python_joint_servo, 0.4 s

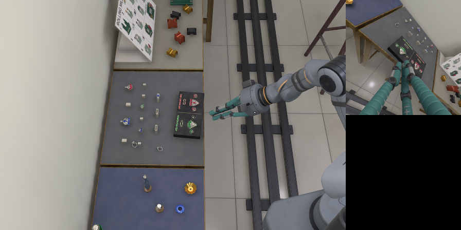R joints 51 -73 37 118 98 43 -70, 543 221 69, 26 73 -64, 21 60 77, 11. Torso joints 624. Base. Camera -232 526 1345, 53 -10 -84, -23 -97 -3
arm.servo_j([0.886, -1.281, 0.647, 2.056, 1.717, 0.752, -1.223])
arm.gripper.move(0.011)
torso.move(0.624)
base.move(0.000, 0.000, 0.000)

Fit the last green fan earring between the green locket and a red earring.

arm.servo_j([0.895, -1.240, 0.844, 2.071, 1.835, 1.169, -1.003])
arm.gripper.move(0.008)
